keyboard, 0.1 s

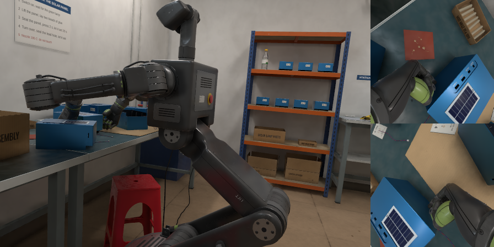R -425 210 1370, -61 52 -60, -10 70 71, 0, tips 21 44 80, 17 48 124, 6 43 75, -10 40 66, -22 39 60. L -491 204 1237, 7 52 85, 62 -70 37, 0, tips 21 -44 80, 17 -50 125, 6 -44 74, -10 -40 66, -23 -39 60. Base. Camera 965, 1 12 99, 100 -7 0

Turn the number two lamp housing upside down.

R> a1 s2 L> d1 w2 index 0 1 0
